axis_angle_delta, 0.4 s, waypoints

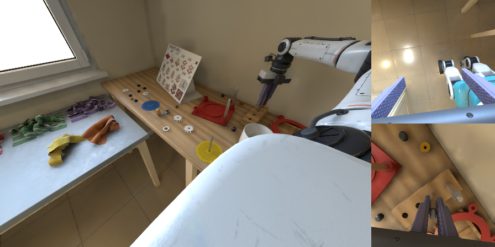R 228 -745 94, 0 0 -100, -71 -71 0, 15. L 257 270 308, 0 0 -100, 0 -100 0, 128. Base. Head -46 43. Camera 128 -59 464, 51 -52 -68, -72 -70 0

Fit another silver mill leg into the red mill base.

right position: 0.0 0.0 1.6; rotation: -0.74 0.58 -0.35 0.1; gripper: 0.0
base: 0.0 0.0 0.0
head: 0.1 0.0
